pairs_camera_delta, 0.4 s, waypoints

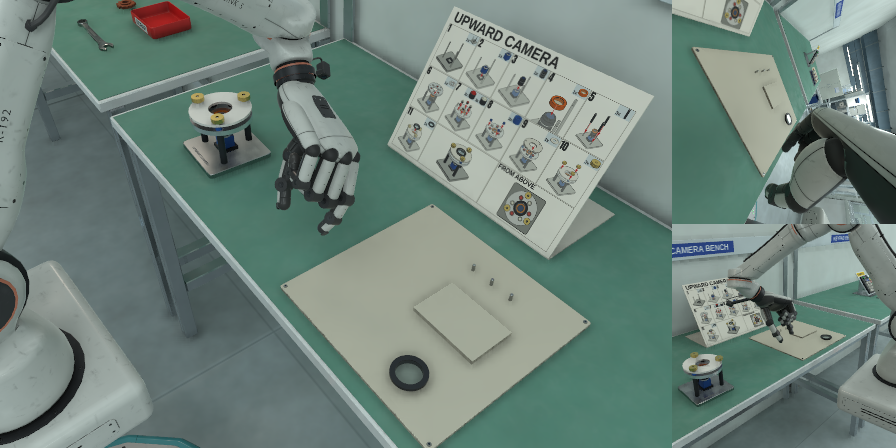R -49 -21 932, -32 89 31, 75 44 -49, 42, tips 22 22 177, 22 110 178, 9 62 106, -14 57 94, -31 55 85. Camera 720, 0 -73 -68

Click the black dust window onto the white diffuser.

position x=+82 y=+101 z=-72 rotation rx=-12.5 ry=-20.3 rz=-11.0 thumb thumb_x=+0 thumb_y=+0 thumb_z=+0 index index_x=+0 index_y=+0 index_z=+0 middle middle_x=+0 middle_y=+0 middle_z=+0 ring ring_x=+0 ring_y=+0 ring_z=+0 little little_x=+0 little_y=+0 little_z=+0
